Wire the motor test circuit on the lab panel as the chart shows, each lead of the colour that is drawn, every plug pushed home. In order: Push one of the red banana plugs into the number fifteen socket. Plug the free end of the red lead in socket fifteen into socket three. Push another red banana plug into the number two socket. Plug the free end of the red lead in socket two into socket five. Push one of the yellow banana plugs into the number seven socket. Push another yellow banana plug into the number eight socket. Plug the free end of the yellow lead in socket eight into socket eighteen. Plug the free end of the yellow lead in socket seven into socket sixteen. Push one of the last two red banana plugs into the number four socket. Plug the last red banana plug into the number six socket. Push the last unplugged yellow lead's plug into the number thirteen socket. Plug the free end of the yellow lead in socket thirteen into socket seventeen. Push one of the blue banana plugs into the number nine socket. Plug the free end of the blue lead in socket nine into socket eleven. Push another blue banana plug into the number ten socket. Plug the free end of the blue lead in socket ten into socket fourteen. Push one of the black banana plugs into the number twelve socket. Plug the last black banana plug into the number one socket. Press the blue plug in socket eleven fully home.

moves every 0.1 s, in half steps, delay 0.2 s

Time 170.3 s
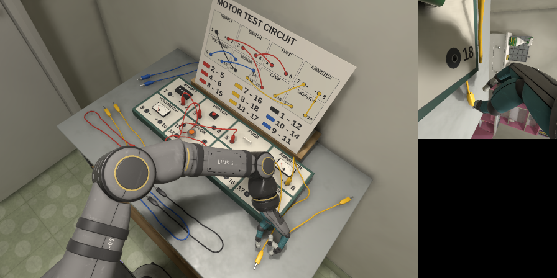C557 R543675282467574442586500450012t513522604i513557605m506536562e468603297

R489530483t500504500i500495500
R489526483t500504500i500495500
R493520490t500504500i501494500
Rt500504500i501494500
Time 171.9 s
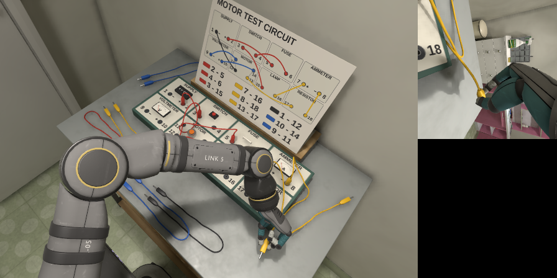C557 R541661284476586456588500452002t513528604i513548605m506537557e460591294

R499466558564496466500t501511497i501489496
R501486558564494466500t501507498i501493498m500500498
R501494556566494466500m500501498
R501498554566494466500
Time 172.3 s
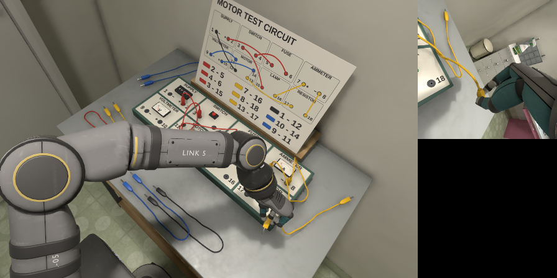C557 R541650294492599486589500454002t513528604i513548605m506537554e451578286

R501500552566494468500
R503502552566494468500t501508497i501491496
R503504550568494468500t501507498i501492497
R505506548568494468500
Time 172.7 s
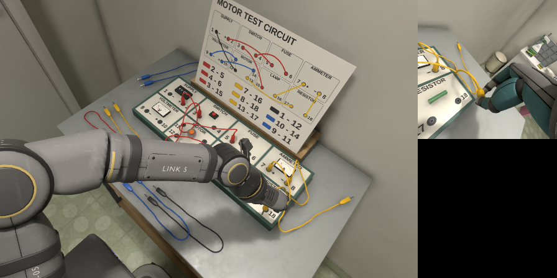C557 R541650303509598520590500457002t513528604i513548606m506538553e445572280

R505510544568494470500t501510497i502490497
R506518540566494470500t501512497i502489496
R506550532554496475500t501513496i502487495
R505582518537496482500t501514495i502485494
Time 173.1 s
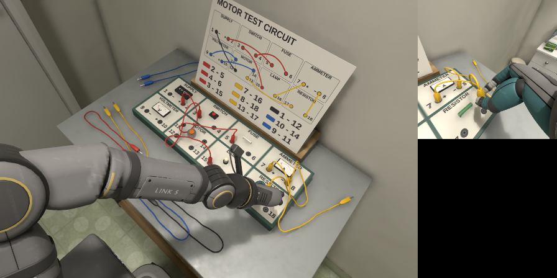C557 R542651312522582552592500460002t513528604i514548605m506538553e447568275

R506586492523498491500t502516494i503483493
R510572465
R515542443
R516520435t502513495i503486494
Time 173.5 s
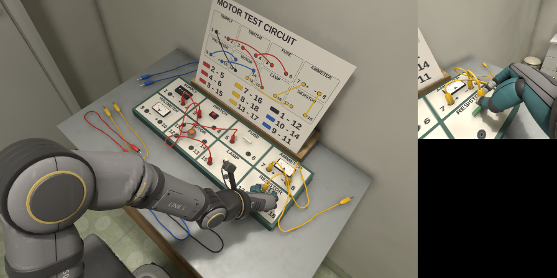C557 R543661315529568568592499462001t513529604i513548605m506538552e457569278

R513508449t501508498i501491497
Rt501506498i501493497
hold
hold
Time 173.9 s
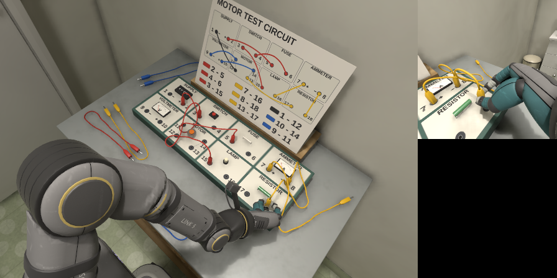C557 R545665306528566569592500462002t513528604i514548605m506538552e465570278

Ri501493498
hold
hold
hold
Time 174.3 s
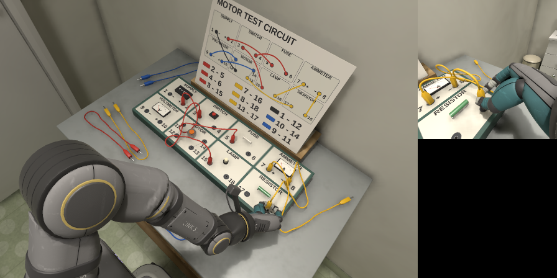C557 R545665306528567569593500462002t513528604i514548605m506538552e465570278

hold
R504500498
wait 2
R502500500
hold
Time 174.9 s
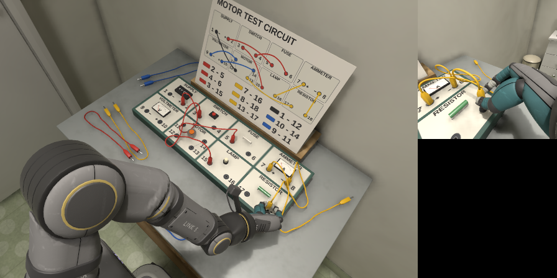C557 R546665305528567569592500462002t513528604i514548605m506538552e466570278

hold
R500500500502500498500
R498502500506500498500
R498506500
R500508500
R500512500
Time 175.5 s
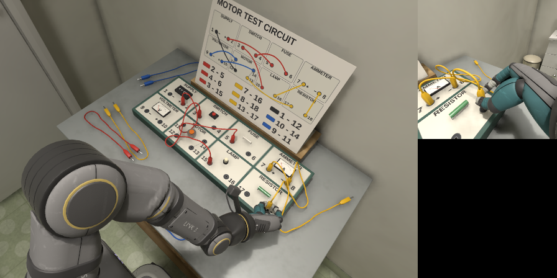C557 R546665306529566570592500462002t513528604i514548605m506538552e466570278

R500512500
R500514500e499516516
R500514500
hold
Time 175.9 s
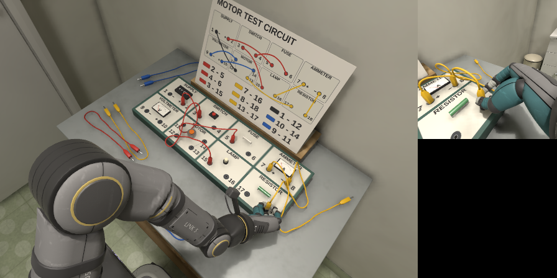C557 R545667306529565571593501462002t513528604i514548605m506538552e467571279

R500508500
Rt502509498i501491497
Rt501510497i501489496
R502502500t502512496i502487495
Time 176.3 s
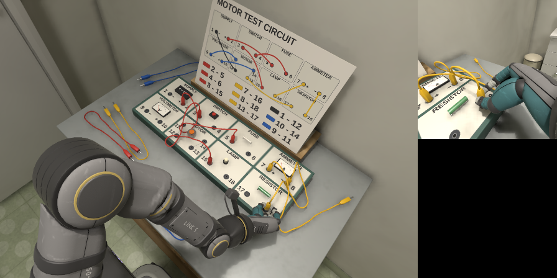C557 R545668306529564571592500462002t513528604i514548605m506538552e466573281

Rt502514495i502486494
Rt502519492i503481491m500500501
R502502500t503523490i504477489
R500504500t502516494i503484493
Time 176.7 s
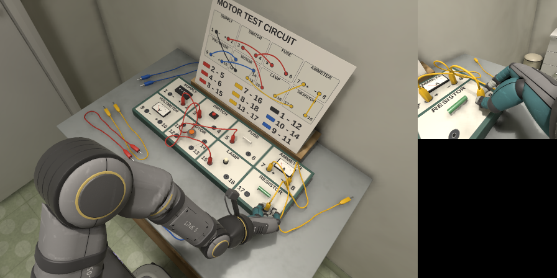C557 R545668306529565571592500462002t514529604i514548605m506538552e467573281

R502510500t502515495
R502516500m500500499
R502520500t501517493i496482491
R504522500t502521491i495479489
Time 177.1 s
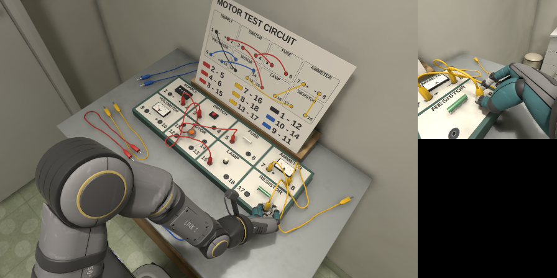C557 R545669306529565571593501462001t515529604i522547605m506538553e467574282

R504526500t503524489i497476486
R502526500t504526487i503473484
R500520500t504530485i506471483
R500516502t502525489i504477488
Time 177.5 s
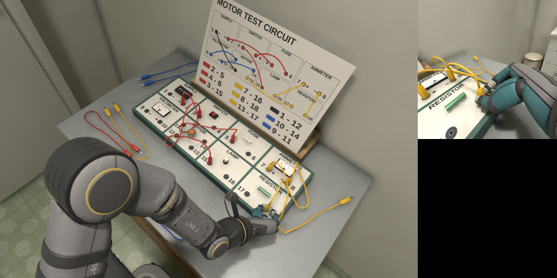C557 R546671305529564571592500462001t516529604i514547605m506538552e468576283

R500506502t499509497i501492497
R500496502t498499500i500501500
Rt498498500i500501500
R502494502t498498500i500501500
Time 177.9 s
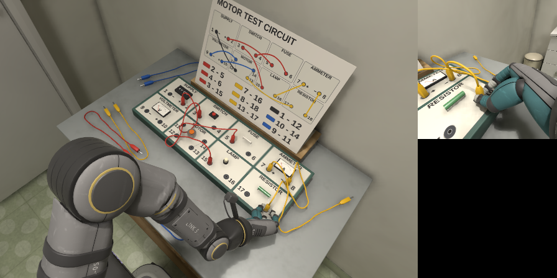C557 R545672305529564571592500462002t518529604i514548605m506538552e468577284

Rt499498500i500501500
Rt499495500i500506500m500500502
Rt498495500i500507499m500498503
Ri499506500m500500504
